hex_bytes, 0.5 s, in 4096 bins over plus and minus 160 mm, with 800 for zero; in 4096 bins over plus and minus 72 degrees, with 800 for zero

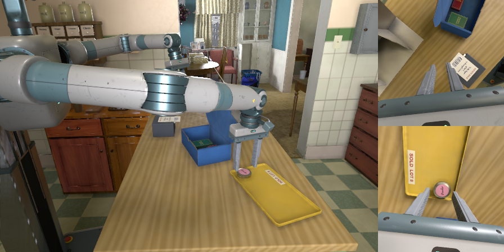R 192 477 751, -2 100 5, -95 0 -30, 64. L -39 316 1220, 19 97 -17, -67 0 -74, 30. Base. Camera 523, -1 39 92, 100 3 0

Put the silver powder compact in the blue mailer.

8157FF90980080080080D800800800800800800C44800800800
